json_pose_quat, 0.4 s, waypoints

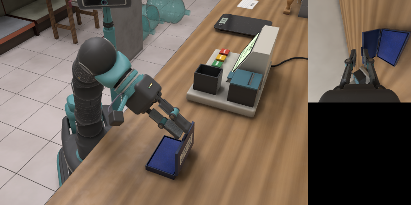R 691 155 1011, 56 59 -58, -40 -42 -82, 19. Camera 1128 -54 1464, -74 26 -62, 33 94 -1
{"arm": {"position": [0.691, 0.155, 1.011], "rotation": [0.428, -0.824, 0.331, -0.170], "gripper": 0.019}}

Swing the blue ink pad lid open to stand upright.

{"arm": {"position": [0.661, 0.124, 1.036], "rotation": [0.424, -0.826, 0.331, -0.170], "gripper": 0.076}}
